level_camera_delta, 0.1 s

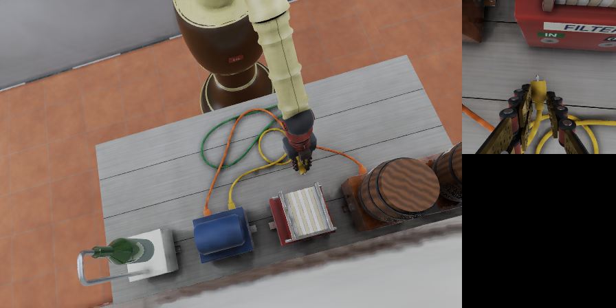R 100 1046 267, 9 98 -19, -94 2 -35, 21. Base. Camera 1119, -13 95 29, 99 14 0

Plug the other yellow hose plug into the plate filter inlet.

R497510468499511501479 B500500500
